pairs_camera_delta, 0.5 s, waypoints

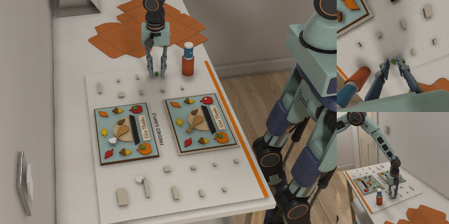R -41 -150 1661, 1 75 66, -100 2 -1, 27. Base. Camera 1018, -1 -75 -66

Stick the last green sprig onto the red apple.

position x=+0 y=+0 z=+0 rotation rx=+0.0 ry=-0.4 rz=-0.2 grip=-18 | base forward=+0 left=-1 turn_left=+0.0
